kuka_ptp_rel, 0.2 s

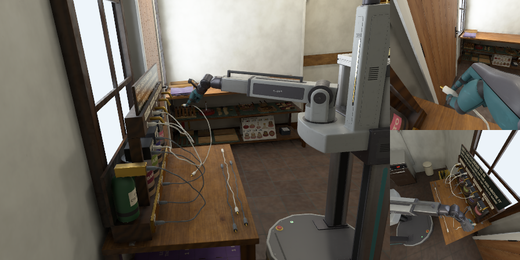R joints 27 95 132 -24 -52 85, 721 -383 325, 59 1 -81, -3 -100 -3, 0, tips 19 36 121, 17 61 122, 7 32 70, -8 28 64, -17 31 56. Torso joints 686. Base. Camera 657 1387 798, 2 -94 -34, -100 1 -8

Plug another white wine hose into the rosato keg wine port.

PTP_REL {A1 -2.52, A2 -1.40, A3 -0.1, A4 2.78, A5 2.06, A6 -2.04}
